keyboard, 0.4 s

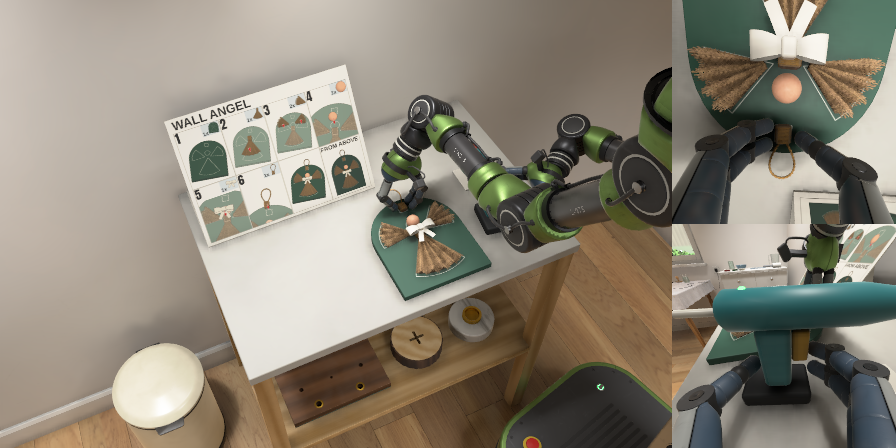R 293 1174 1019, -92 30 -23, -26 -4 97, 50, tips 0 -34 146, 12 33 147, -12 33 147. L 87 1197 1037, 3 100 -9, -93 0 -38, 23, tips 0 20 145, 12 -19 147, -12 -19 147. Base. Camera 1234, -4 77 63, 100 5 0

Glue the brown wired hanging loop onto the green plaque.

R> d38 r17 w9 z16 thumb 0 -8 0 index 0 10 0 middle 0 8 0 L> d6 r47 s7 i1 q1 j3 x1
